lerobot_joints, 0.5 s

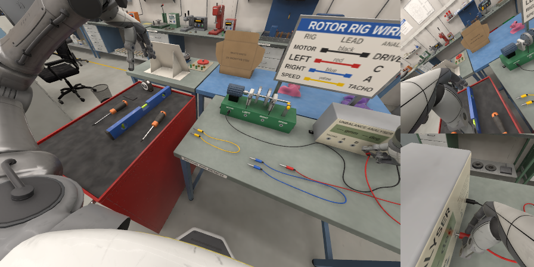R joints 56 77 -69 61 -106 60 -59, 682 -630 44, 49 22 -84, -24 -90 -37, 0, tips 18 38 122, 19 60 123, 7 49 68, -11 47 60. L joints 58 79 -17 124 80 -98 52, 567 362 390, 0 0 -100, -100 0 0, 104, tips 9 10 133, 25 -112 135, 6 -113 135, -11 -113 131. Torso joints 729. Base. Camera 128 22 567, 65 19 -74, 28 -96 0
{"right_j1.pos": 56.4, "right_j2.pos": 76.9, "right_j3.pos": -68.9, "right_j4.pos": 60.6, "right_j5.pos": -105.5, "right_j6.pos": 60.1, "right_j7.pos": -59.2, "right_grip.pos": 0, "right_thumb_x.pos": 17.7, "right_thumb_y.pos": 38.4, "right_thumb_z.pos": 122.2, "right_index_x.pos": 19.1, "right_index_y.pos": 60.4, "right_index_z.pos": 122.8, "right_middle_x.pos": 7.4, "right_middle_y.pos": 49.2, "right_middle_z.pos": 67.6, "right_ring_x.pos": -10.7, "right_ring_y.pos": 46.6, "right_ring_z.pos": 60.3, "left_j1.pos": 57.5, "left_j2.pos": 79.3, "left_j3.pos": -17.4, "left_j4.pos": 123.5, "left_j5.pos": 80.3, "left_j6.pos": -98.5, "left_j7.pos": 52.3, "left_grip.pos": 100, "left_thumb_x.pos": 8.8, "left_thumb_y.pos": 9.9, "left_thumb_z.pos": 133.1, "left_index_x.pos": 24.9, "left_index_y.pos": -112.5, "left_index_z.pos": 134.8, "left_middle_x.pos": 6.5, "left_middle_y.pos": -112.6, "left_middle_z.pos": 135.3, "left_ring_x.pos": -11.4, "left_ring_y.pos": -113.3, "left_ring_z.pos": 131.3, "t1.pos": 728.9, "forward.pos": 0.0, "left.pos": 0.0, "turn_left.pos": 0.0}

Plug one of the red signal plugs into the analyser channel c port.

{"right_j1.pos": 57.3, "right_j2.pos": 74.7, "right_j3.pos": -68.6, "right_j4.pos": 56.7, "right_j5.pos": -105.4, "right_j6.pos": 60.1, "right_j7.pos": -61.1, "right_grip.pos": 0, "right_thumb_x.pos": 21.7, "right_thumb_y.pos": 67.4, "right_thumb_z.pos": 108.2, "right_index_x.pos": 25.1, "right_index_y.pos": 35.4, "right_index_z.pos": 105.8, "right_middle_x.pos": 7.4, "right_middle_y.pos": 49.2, "right_middle_z.pos": 67.7, "right_ring_x.pos": -10.7, "right_ring_y.pos": 47.2, "right_ring_z.pos": 59.7, "left_j1.pos": 57.7, "left_j2.pos": 79.1, "left_j3.pos": -17.6, "left_j4.pos": 123.3, "left_j5.pos": 80.1, "left_j6.pos": -98.5, "left_j7.pos": 52.2, "left_grip.pos": 100, "left_thumb_x.pos": 8.8, "left_thumb_y.pos": 9.9, "left_thumb_z.pos": 133.1, "left_index_x.pos": 24.9, "left_index_y.pos": -112.5, "left_index_z.pos": 134.8, "left_middle_x.pos": 6.5, "left_middle_y.pos": -112.6, "left_middle_z.pos": 135.3, "left_ring_x.pos": -11.4, "left_ring_y.pos": -113.3, "left_ring_z.pos": 131.3, "t1.pos": 729.0, "forward.pos": 0.2, "left.pos": -0.1, "turn_left.pos": 0.0}
